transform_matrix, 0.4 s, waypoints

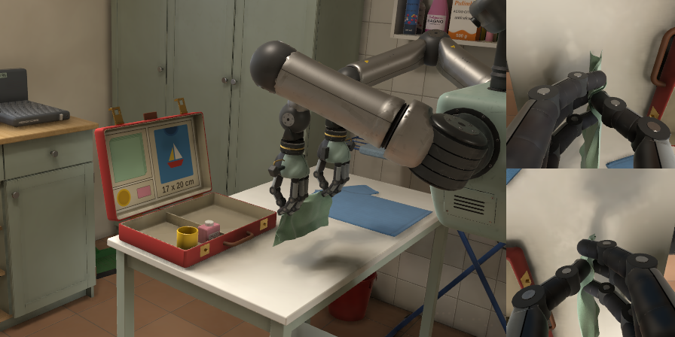R 514 -162 150, 1 1 -100, -100 0 -1, 0, tips 0 -9 145, 23 -3 144, 0 9 148, -23 -3 145. L 515 44 150, 0 0 -100, 100 0 0, 0, tips 0 10 144, 23 5 144, 0 -8 148, -23 3 145. Base. Camera -255 1223 662, 58 -77 -28, -79 -61 6
right matrix: -0.001 -1.000 0.008 0.514 -1.000 0.001 0.006 -0.162 -0.006 -0.008 -1.000 0.150; gripper: 0.000; thumb: 0.000 -0.009 0.145; index: 0.023 -0.003 0.144; middle: 0.000 0.009 0.148; ring: -0.023 -0.003 0.145
left matrix: -0.003 1.000 0.005 0.515 1.000 0.003 0.002 0.044 0.002 0.005 -1.000 0.150; gripper: 0.000; thumb: 0.000 0.010 0.144; index: 0.023 0.005 0.144; middle: 0.000 -0.008 0.148; ring: -0.023 0.003 0.145
base: 0.000 0.000 0.000

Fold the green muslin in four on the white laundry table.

right matrix: 0.058 -0.998 0.009 0.519 -0.998 -0.058 0.005 -0.168 -0.004 -0.010 -1.000 0.149; thumb: 0.000 0.002 0.139; middle: 0.000 -0.003 0.143; ring: -0.023 -0.007 0.144
left matrix: -0.067 0.998 0.003 0.509 0.998 0.067 0.002 0.040 0.002 0.003 -1.000 0.150; thumb: 0.000 -0.002 0.139; index: 0.023 0.006 0.144; middle: 0.000 0.003 0.144; ring: -0.023 0.006 0.144
